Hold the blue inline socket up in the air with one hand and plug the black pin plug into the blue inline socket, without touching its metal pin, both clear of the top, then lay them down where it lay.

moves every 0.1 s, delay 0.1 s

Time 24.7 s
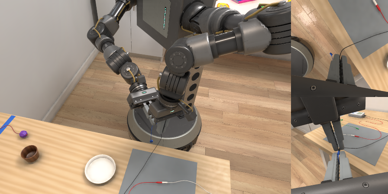C546 R510655367543534416415484450004e447636479 L514657360487599489415483450004e577560363

L498497505
L497496507
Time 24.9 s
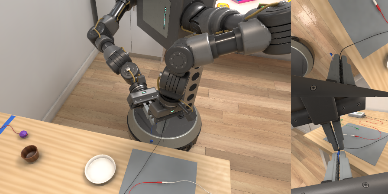C546 R510655367543534416415484450004e447636479 L514657360487599489415483450004e577560363

L497496507
L497496507
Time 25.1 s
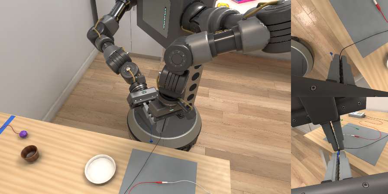C546 R510655368543534416415483450004e447636480 L514656361488599488415483450004e576559363

L497496508
hold
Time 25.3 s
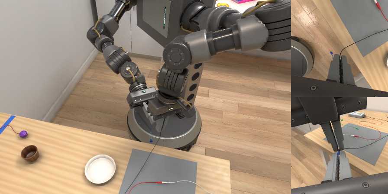C546 R510655368543534416415483450004e447636480 L513656362488599488415483450004e575558363

hold
L499499501
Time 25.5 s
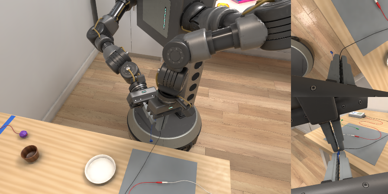C546 R510655368543534416415483449004e446636480 L513656363488599488415483450004e575557363

L501501499
L502502497
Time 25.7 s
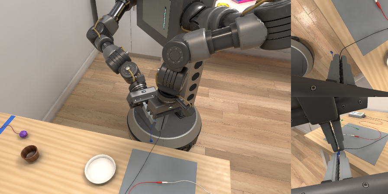C546 R510655368543534416415484450004e446636480 L513656363488599488415483450004e575558363

L502502497
hold
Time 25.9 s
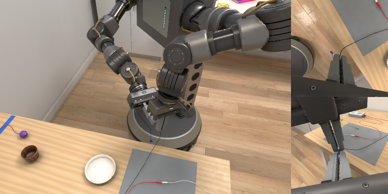C546 R510655367543534416415484450004e447636479 L513656362487599489415483450004e576559363

hold
hold
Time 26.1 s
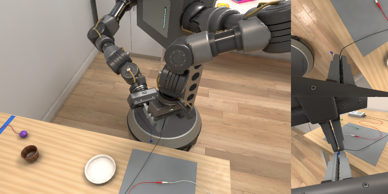C546 R510655367543534416415483450004e448636479 L514656362487599489415483450004e576559363

hold
hold
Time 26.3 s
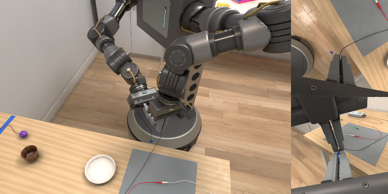C546 R510655367543534416415483450004e448636479 L513656362487599489415483450004e576559363

hold
hold
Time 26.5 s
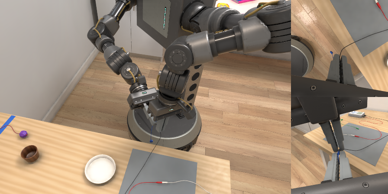C546 R510655367543534416415483450004e448636479 L514656362487599489415483450004e576559363

R499499501500500500526
hold
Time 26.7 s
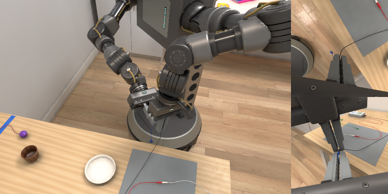C546 R510655367543534416415483450004e448636479 L514656362487599489415483450004e576559363

hold
hold
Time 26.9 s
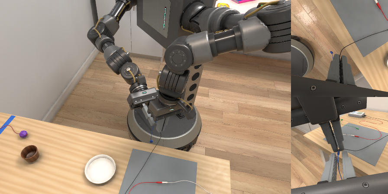C546 R510655367543534416415483450027e447636479 L514656361487599489415484450004e576559363

hold
hold
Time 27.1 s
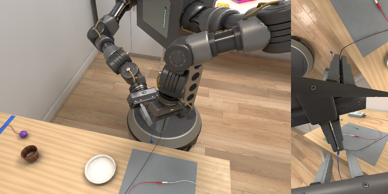C546 R510655367543534416415483450030e447636479 L514656361487599489415484450004e576559363

R499499503 L501493498
R496497508 L503481494
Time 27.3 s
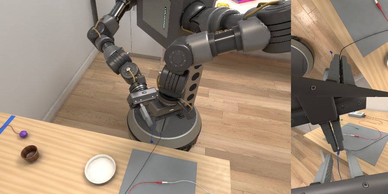C546 R510655367543534416415483450030e447636479 L514656361487599489415484450004e577559363

R492493517 L504469490499505503500
R487489527 L504462490497513509500
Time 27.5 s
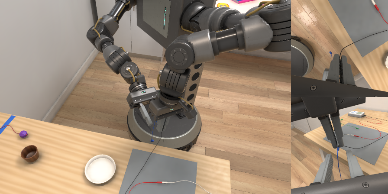C546 R509655368543534416415484450030e446636480 L514654360487599489415483450004e578558364

R485487531 L504460491496519513500
R486487530 L504460492495522515500e555541504
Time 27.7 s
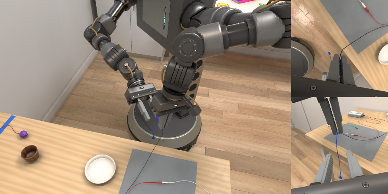C546 R506652375543534416415484450030e438636485 L515644358478597489411476460004e593562367

R488489525 L503463490495523515500e546543504
R490492519 L503468489494524514500e536536506
